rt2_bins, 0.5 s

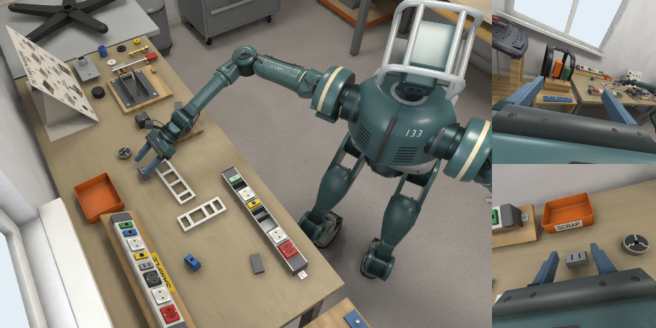R 495 -677 820, 78 -30 -55, -36 -93 -1, 60. L 352 438 1037, 71 -70 -7, -69 -71 15, 110. Base. Camera 993 108 1893, -51 -36 -78, -56 83 -2

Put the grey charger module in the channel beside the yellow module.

0 130 127 121 127 127 128 138 128 128 128 128 128 128 0 128 128 128
